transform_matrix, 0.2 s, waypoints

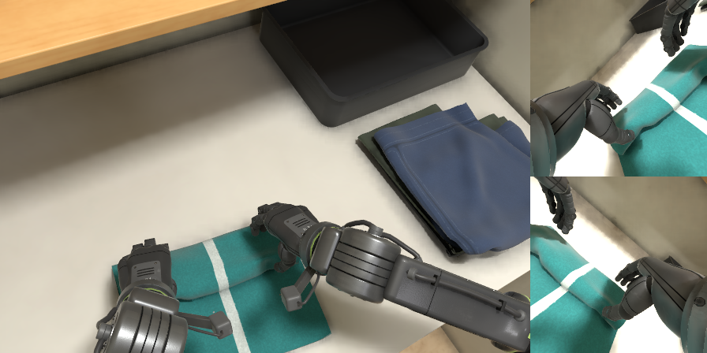R 495 -42 70, 12 9 -99, 99 1 12, 49, tips 13 9 105, 18 70 106, 4 70 105, -10 70 102, -23 72 92. L 515 112 69, 10 -12 -99, -95 27 -13, 49, tips 13 -9 104, 18 -70 106, 4 -70 105, -10 -70 102, -23 -72 92. Base. Camera 276 184 737, 41 -35 -84, -49 -87 13
right matrix: -0.025 0.992 0.123 0.495 0.996 0.014 0.093 -0.042 0.091 0.125 -0.988 0.070; gripper: 0.049; thumb: 0.013 0.009 0.105; index: 0.018 0.070 0.106; middle: 0.004 0.070 0.105; ring: -0.010 0.070 0.102; little: -0.023 0.072 0.092
left matrix: -0.282 -0.954 0.101 0.515 -0.955 0.270 -0.121 0.112 0.088 -0.131 -0.988 0.069; gripper: 0.049; thumb: 0.013 -0.009 0.104; index: 0.018 -0.070 0.106; middle: 0.004 -0.070 0.105; ring: -0.010 -0.070 0.102; little: -0.023 -0.072 0.092
base: 0.000 0.000 0.000

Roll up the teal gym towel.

right matrix: -0.026 1.000 -0.013 0.518 0.995 0.028 0.091 -0.045 0.091 -0.011 -0.996 0.079; thumb: 0.013 0.008 0.105; middle: 0.003 0.070 0.105; ring: -0.011 0.070 0.102
left matrix: -0.287 -0.957 -0.031 0.539 -0.953 0.289 -0.087 0.109 0.092 0.004 -0.996 0.078; ring: -0.010 -0.070 0.103
